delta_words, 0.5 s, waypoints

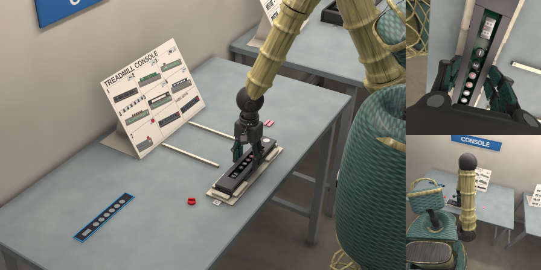R 148 1116 1466, 1 100 0, -84 1 54, 59. Base. Camera 1171, 0 57 82, 100 0 0

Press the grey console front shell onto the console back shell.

R down 10 tipaway 0 close 10 B500500500
